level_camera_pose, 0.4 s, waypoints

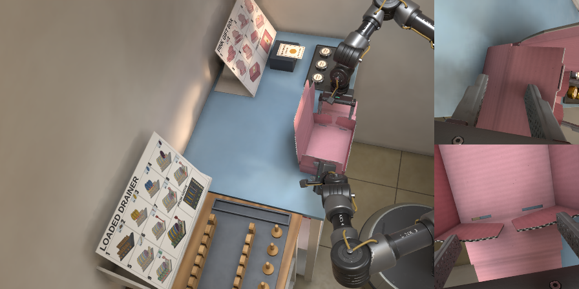R 287 1457 1081, -6 98 -17, -95 -1 31, 109. L 174 1426 804, -20 68 70, 25 -65 71, 43. Base. Camera 2382, -11 83 55, 99 13 0
R572864520494598483405499531109 L543857451480568570525435571043 B500500500

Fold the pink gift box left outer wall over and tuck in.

R572867520494599484405500531100 L548864464477575563528444578065
